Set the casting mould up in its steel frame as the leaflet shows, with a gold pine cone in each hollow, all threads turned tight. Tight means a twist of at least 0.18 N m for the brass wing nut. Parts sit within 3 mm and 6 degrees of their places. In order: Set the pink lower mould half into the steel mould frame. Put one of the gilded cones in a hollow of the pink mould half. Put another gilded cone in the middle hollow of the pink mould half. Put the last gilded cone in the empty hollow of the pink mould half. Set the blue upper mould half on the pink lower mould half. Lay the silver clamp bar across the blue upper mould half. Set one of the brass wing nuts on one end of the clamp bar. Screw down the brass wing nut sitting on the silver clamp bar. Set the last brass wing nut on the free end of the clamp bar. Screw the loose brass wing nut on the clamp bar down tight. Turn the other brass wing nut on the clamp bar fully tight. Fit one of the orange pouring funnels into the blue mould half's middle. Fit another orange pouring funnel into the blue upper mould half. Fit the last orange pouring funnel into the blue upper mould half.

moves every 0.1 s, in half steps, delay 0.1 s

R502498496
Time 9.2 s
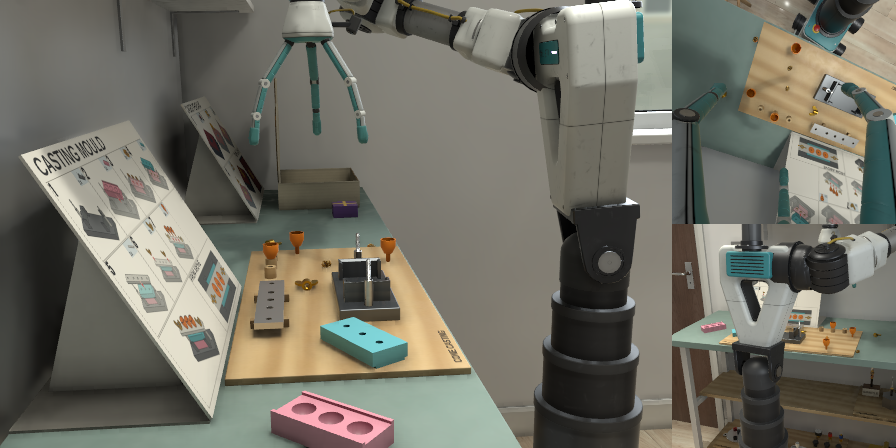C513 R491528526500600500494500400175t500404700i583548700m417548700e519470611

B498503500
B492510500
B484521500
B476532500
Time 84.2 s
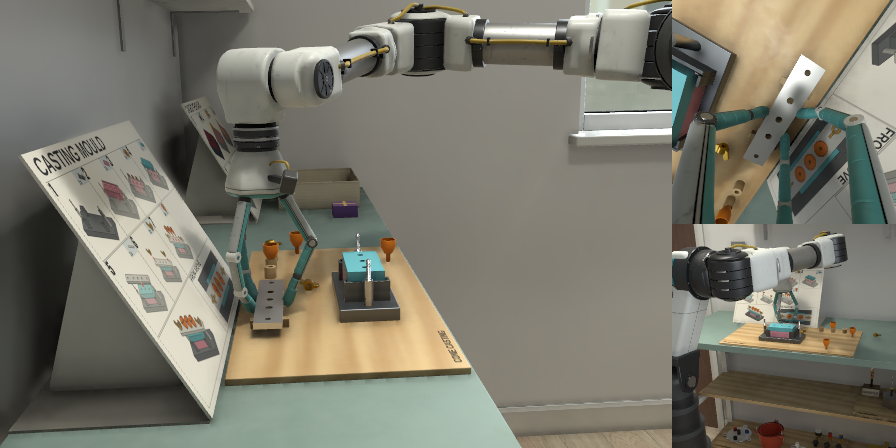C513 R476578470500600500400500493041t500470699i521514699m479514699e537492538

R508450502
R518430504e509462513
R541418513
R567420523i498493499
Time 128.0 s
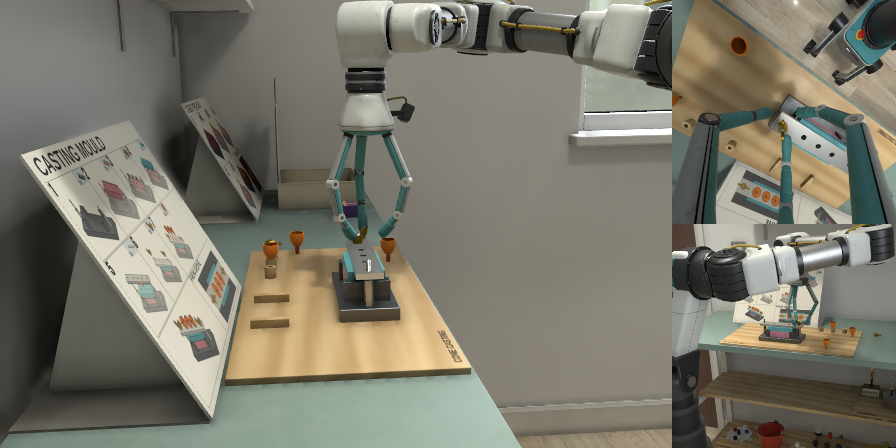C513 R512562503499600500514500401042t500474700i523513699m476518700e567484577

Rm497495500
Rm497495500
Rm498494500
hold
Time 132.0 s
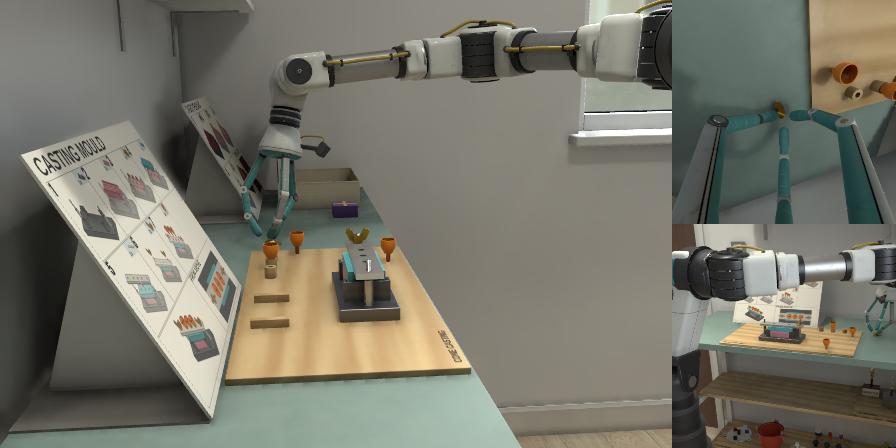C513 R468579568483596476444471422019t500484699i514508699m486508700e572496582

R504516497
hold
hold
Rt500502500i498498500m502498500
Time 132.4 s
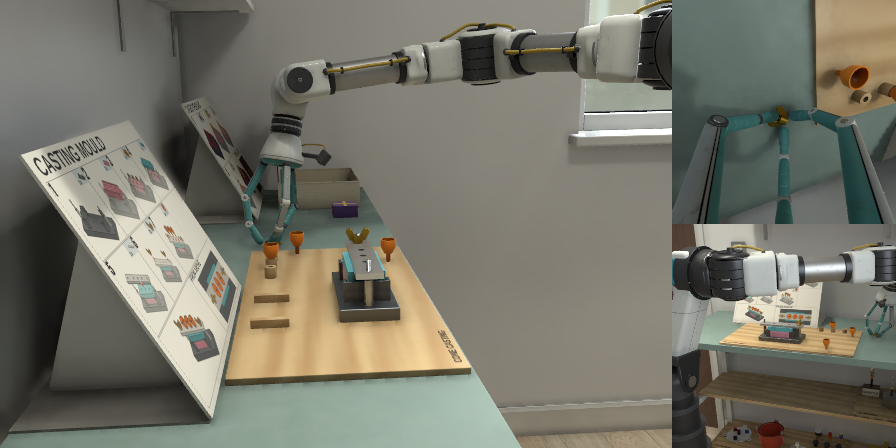C513 R468582568483596476444471423019t500484699i514508699m486508700e572497582

Rt500504500i496497500m504497500
Rt500504500i496497500m505497500
Rt500504500i495498500m505498500
Rt500502499i496498498m504498498
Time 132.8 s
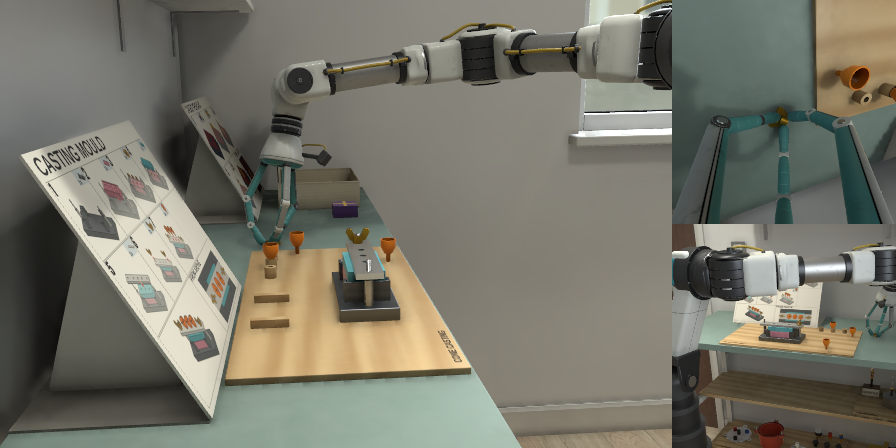C513 R468582569483596476444471423013t500487700i511506700m489506700e572497582

R501498498t500506498i491495496m508495496
Rm509495496
Rt500506498
hold
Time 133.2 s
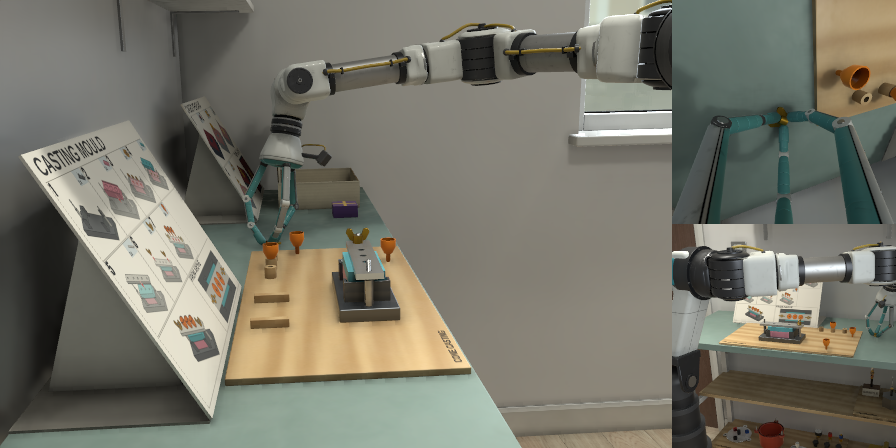C513 R468582569483596476444471423011t500488699i510506699m490506699e572497582

hold
R508494502
R514490507
R528490520
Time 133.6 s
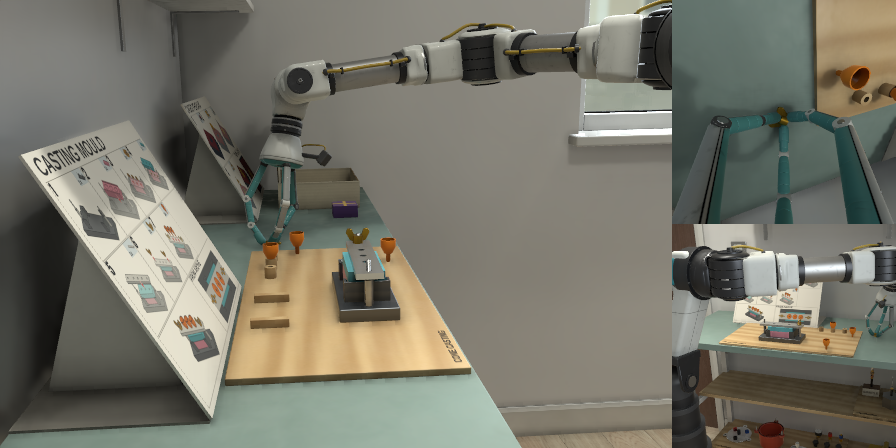C513 R468582569483596476444471423011t500488699i510506699m490506699e573497582

R539492530
R539498530
R531502523503502499500
R516502508512500493500
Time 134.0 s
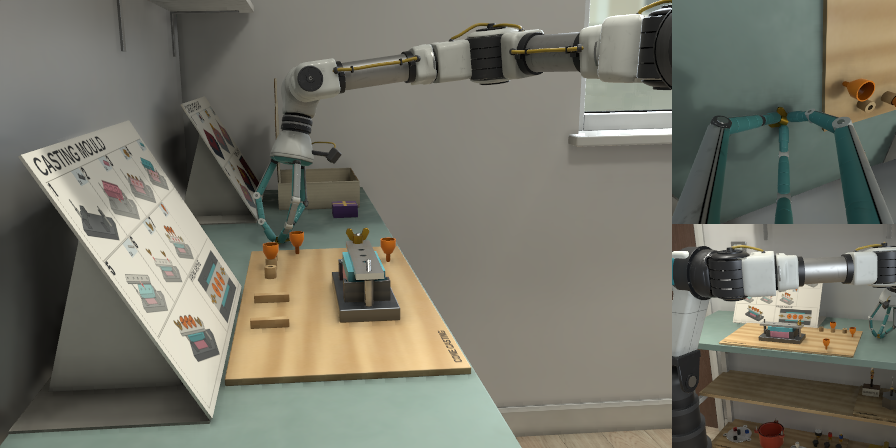C513 R474581574483596476444471423011t500488699i510506699m490506699e578497585

R504500495523500484500
R495496487533500476500
R492496483538500471500
R491496482540500470500e421482438
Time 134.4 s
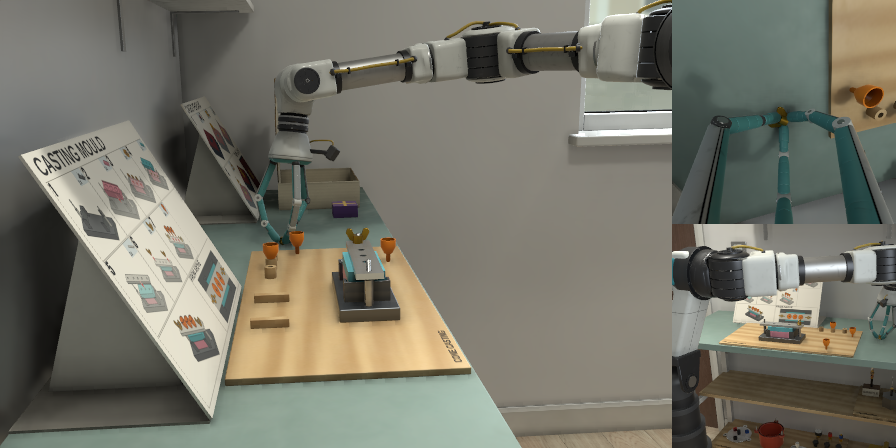C513 R474582574491599487442484420011t500488699i510506699m490506699e574497583

R491498482540500470500
R492498483540500470500
R492500483540502470500
R492502483541500473500
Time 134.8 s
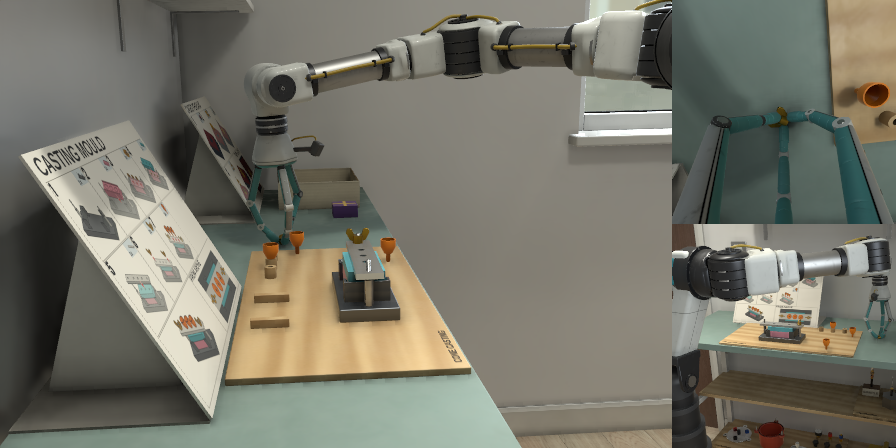C513 R474582573507599508442510420011t500488699i510506699m490506699e562494574

R492502483541500473500
R492504483541500473500
R492504485540500470500
R493506486540500470500
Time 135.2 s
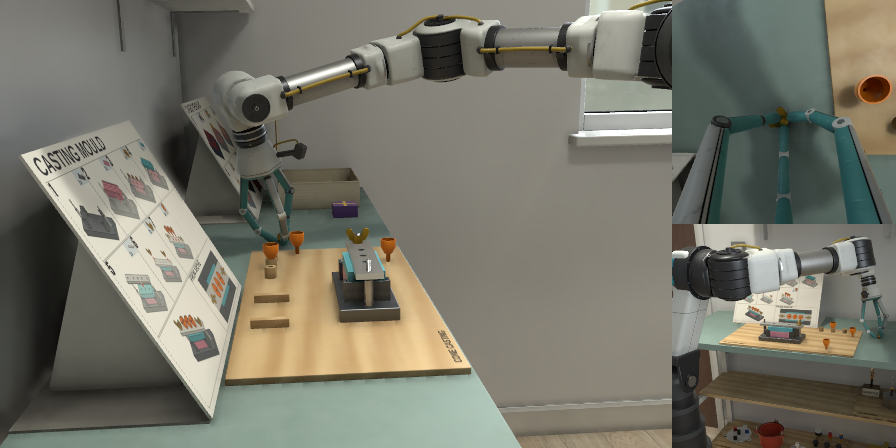C513 R473582572521593529445536425011t500488699i510506699m490506699e550494561

R493508486540500470500
R493508486540500470500
R496508485539500474500
R500506487529500481500
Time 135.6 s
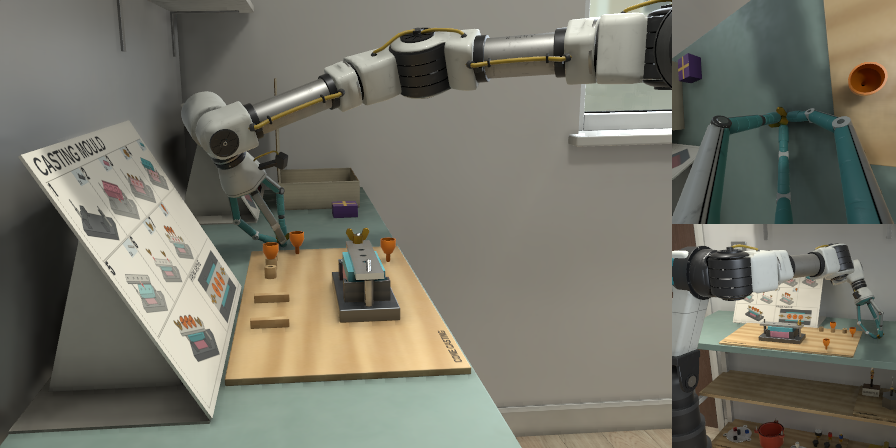C513 R472582572537579549453561436010t500488699i511505699m490505699e536503537

R502504490
hold
hold
Ri491498498m508498498
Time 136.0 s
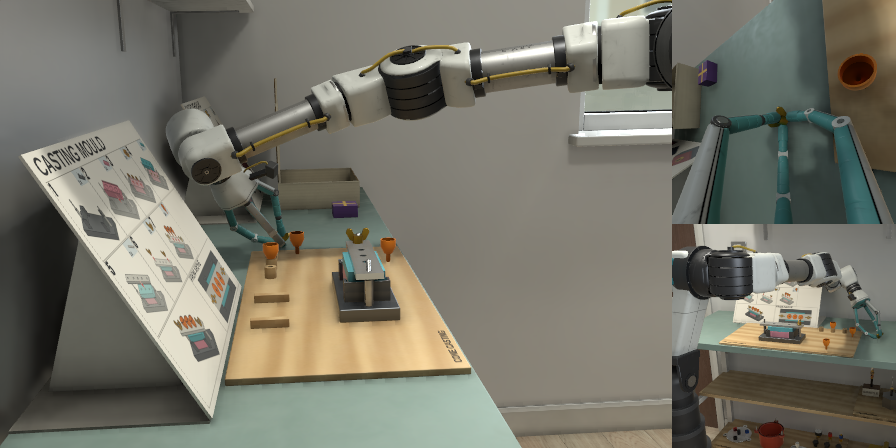C513 R472582571540573555456568441010t500488699i511504699m490504699e534508528

hold
Rt500504498i493499498m506499498
Rt500501499i498499499m502499499
Rt500499500i501500500m499500500
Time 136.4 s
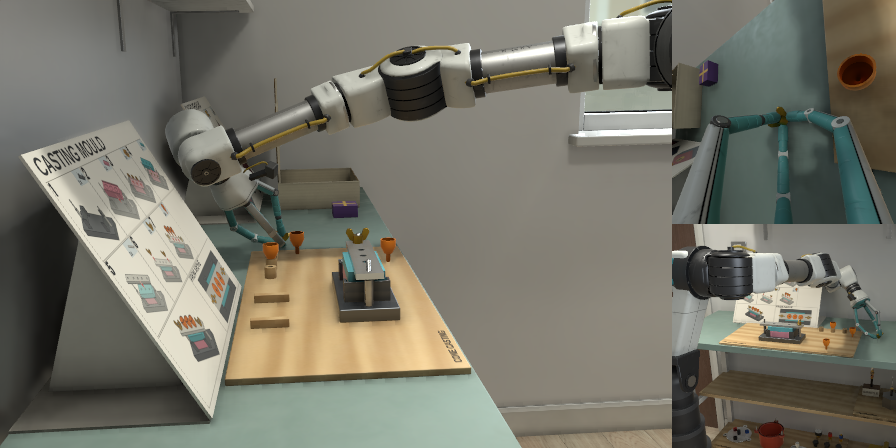C513 R472582571540573555457568441011t500487699i510504699m490504699e533508528

Rt500499500i501501500m499501500
Rt500499500i502502500m498502500
Rt500499500i503502500m498502500
Rt500498500i503503500m497503500
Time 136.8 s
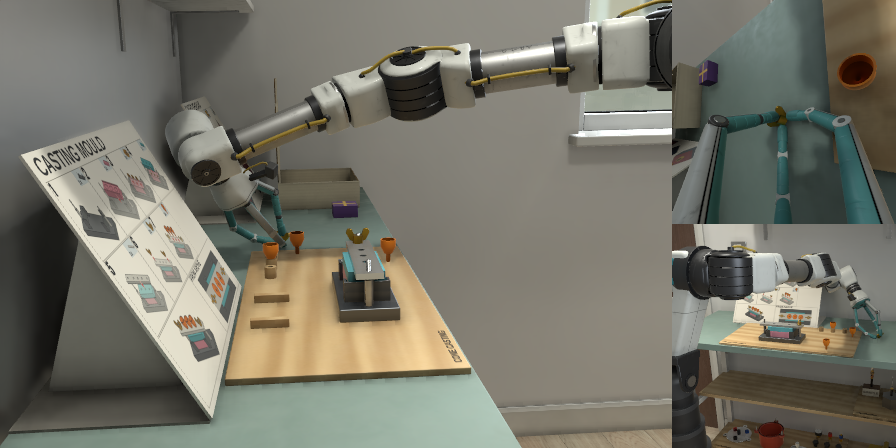C513 R472583571540573555457568441014t500485699i512504698m488504698e533508528

Ri503503501
Rt500499500i503504501m497504501
Rt500501500i503504501
Rm497504502
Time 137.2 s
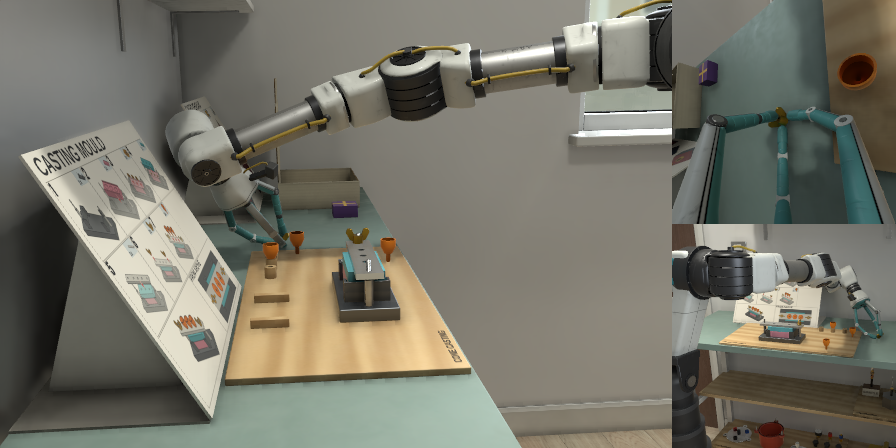C513 R472583571540573555457568441016t500483699i513504698m487505698e533508528

Ri504504502
Ri504505502m496504502
Rm496505502
hold
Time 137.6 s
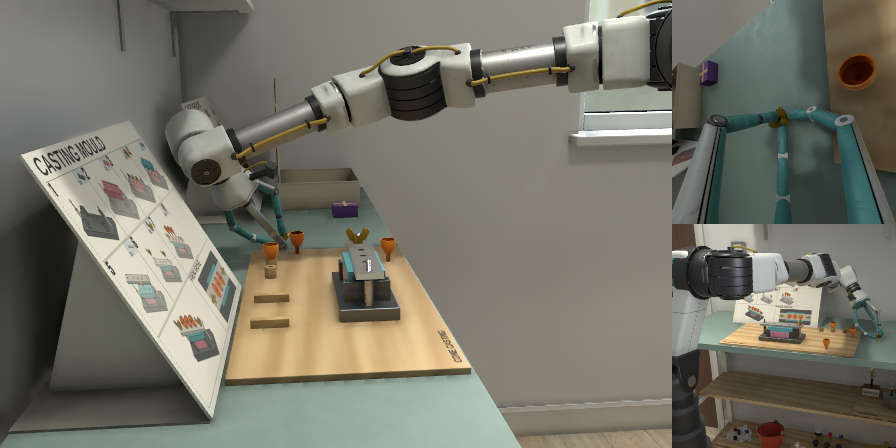C513 R472582571540573555457568441017t500484699i514505698m487505698e533508528

R505498498
R504492495i504505502m496505502
R503480495
R502462492496500503500i503505502
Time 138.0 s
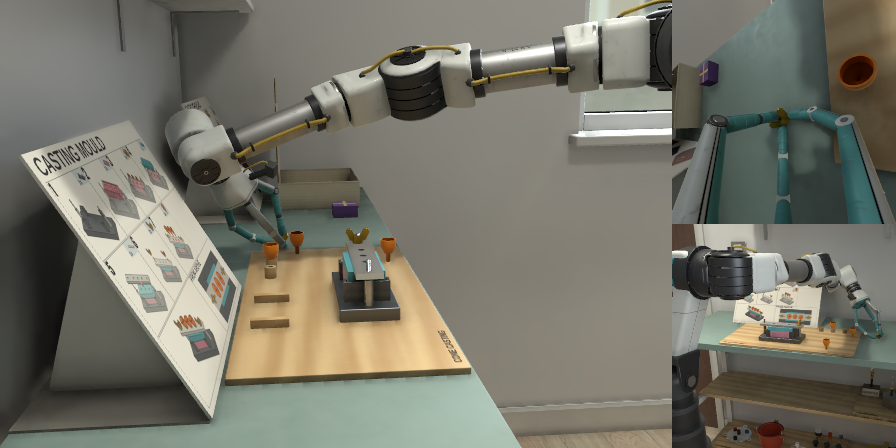C513 R472582571540573555457568441021t500484699i516508700m485508700e533508528

R501446494492500507500e507450537
R504444502475500519500t500499500i499499499m501499499
R507450512457500530500t500496500i500499499m499500499
R512460521444500540500
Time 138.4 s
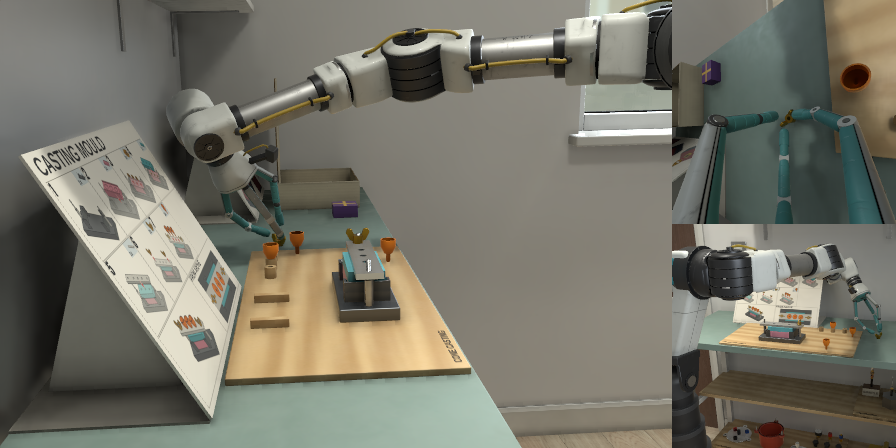C513 R471575571535581548452559435024t500483699i516509700m484509700e537497540

R515464525437500545500
R513466524436500547500i501501500
R511468523437500545500t500499501e610480632
R509472518447500537500
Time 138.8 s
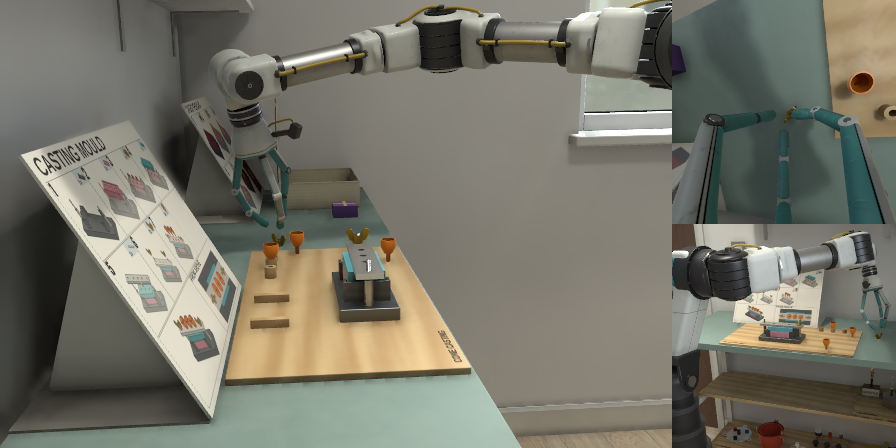C513 R471572573513598518443522421027t500480699i518510700m482510699e554490566

R507478512460500528500
R506484507476500518500
hold
hold
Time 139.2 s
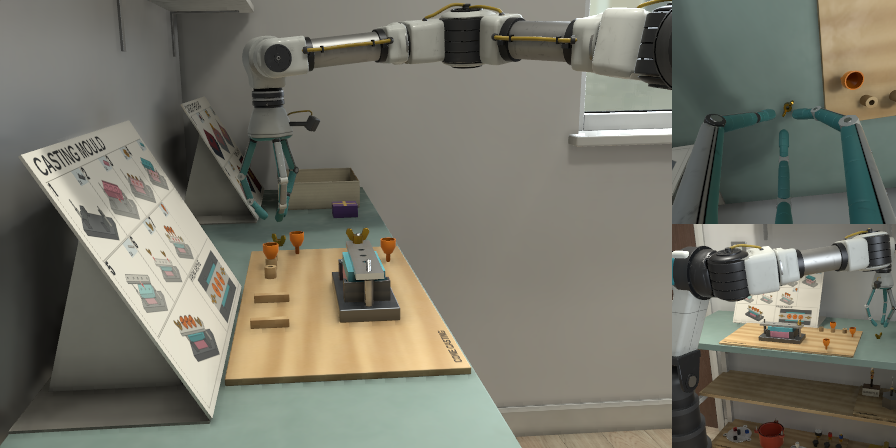C513 R471570574501600501441502419028t500479700i518510700m482510699e562489574

hold
hold
R504488497500504500500
R504480497500508500500
R505478498500524500500
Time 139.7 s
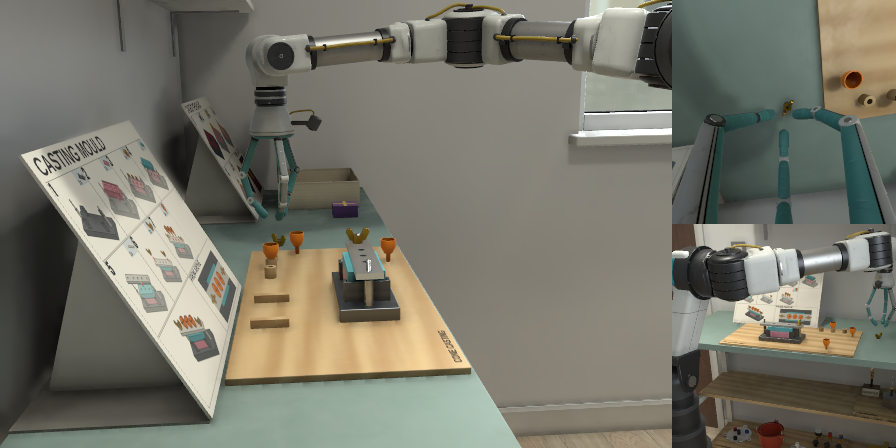C513 R471569574500600500441500419028t500479700i518510700m482510699e564489575

R505484498500540500500
R507492499500558500500
R507498499500570500500
R509500500500578500500e500498500
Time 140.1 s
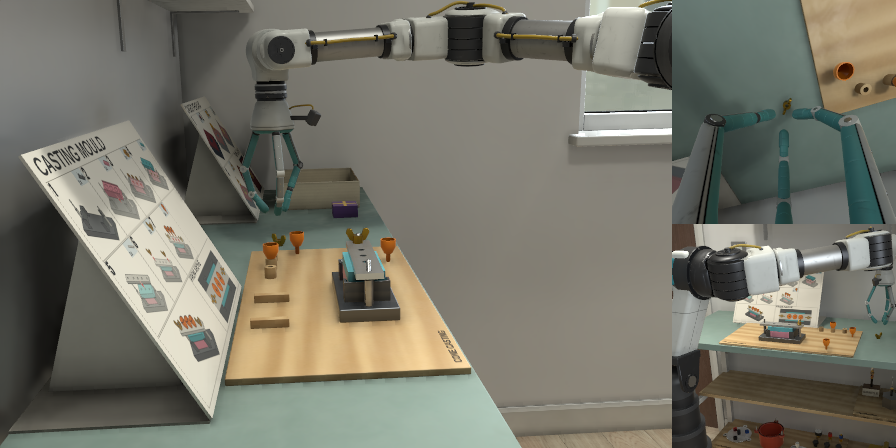C513 R471567574500600500428500431028t500479700i518510700m482510699e564489575

R509502500500584500500
R510502502500586500500
R509500500500588500500
R511500501500588500500
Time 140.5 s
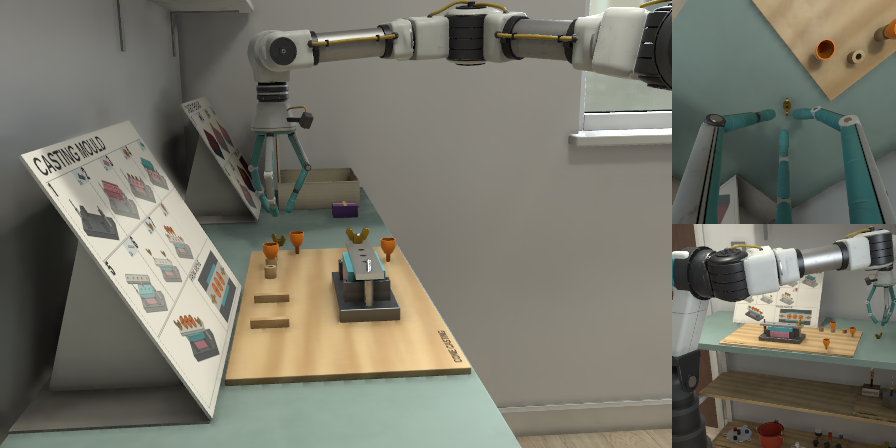C513 R472568574500600500404500473028t500479700i518510700m482510699e565488576

R509500500500588500500e500500500
R509502500500588500500e500500500
R509502500500588500500e500500500
R509502500500588500500e500500500
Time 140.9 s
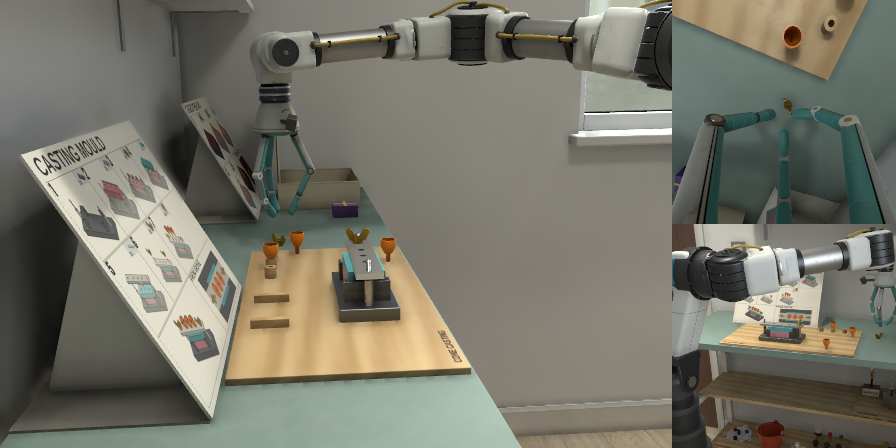C513 R473568575500600500402500520028t500479700i518510700m482510699e566488577

R509502500499588502500e501502503
R509502500499588502500e501500503
R509500500500586500500
R509500500500572500500
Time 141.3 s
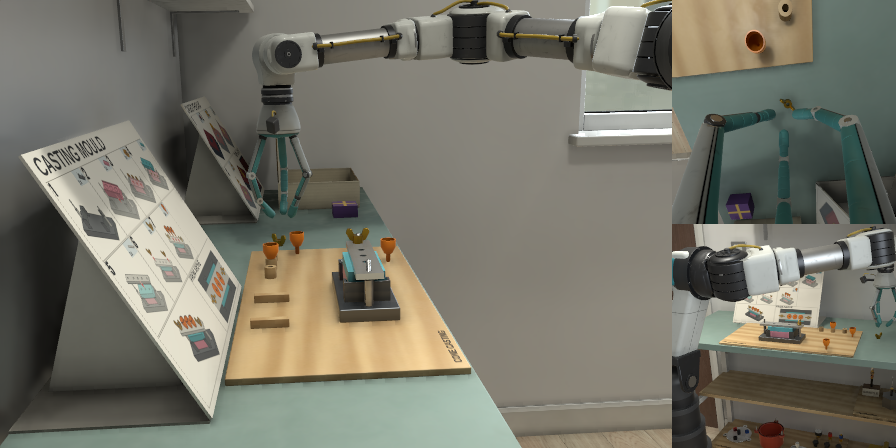C513 R474569575500600500422500563028t500479700i518510700m482510699e567487577

R507498499500556500500
R505498498500534500500
hold
hold
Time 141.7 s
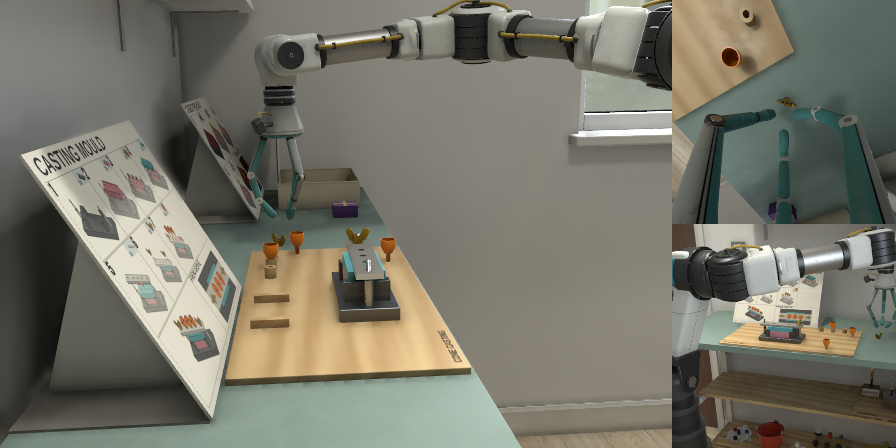C513 R475569575500600499444500583028t500479700i518510700m482510699e567487578

hold
hold
R499506493502508501500
R494516488502518501500
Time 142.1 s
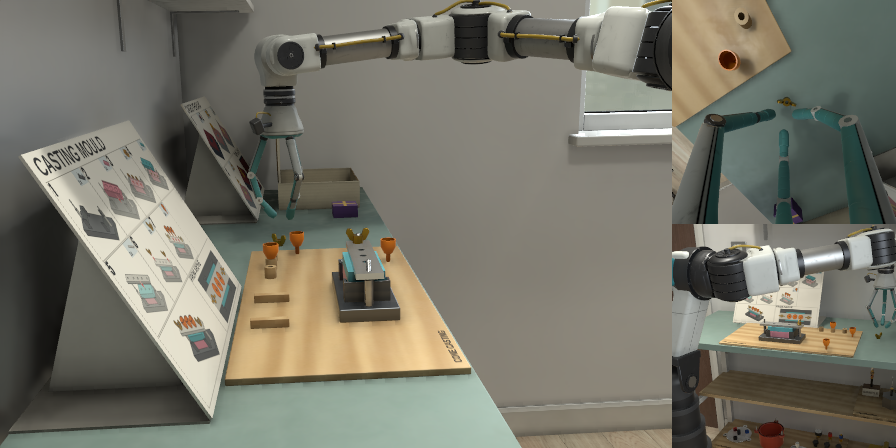C513 R475570575500600500445500584028t500479700i518510700m482510699e567487578

R491530482502530501500
R487542481500536500500
R489550481500530500500
R493552486500520500500
